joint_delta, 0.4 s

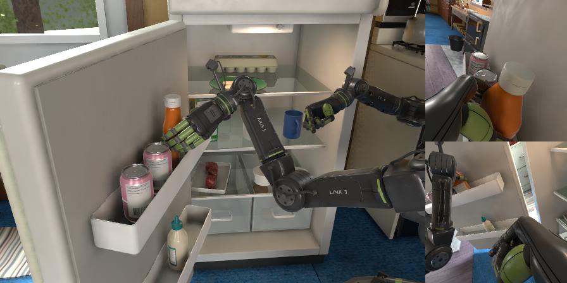R joints 55 52 -45 124 -91 52 -115, 402 -41 813, -31 80 -52, 95 31 -8, 0, tips 21 44 80, 17 48 125, 6 43 74, -10 41 66, -23 39 60. L joints 59 0 -9 81 -58 -106 107, 621 348 868, 70 41 -59, 47 -88 -6, 70, tips 15 3 125, 21 -81 126, 4 -84 126, -13 -82 122, -27 -80 109. Torso joints 144. Camera 12 910 1237, 58 -69 -43, -77 -64 0

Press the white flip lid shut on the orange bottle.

R500500500500500500500500t501499500i500501500m500500500r500500501l500500500 L500500499499499501499510t500506500i500494500m500494500r500494500l500496500
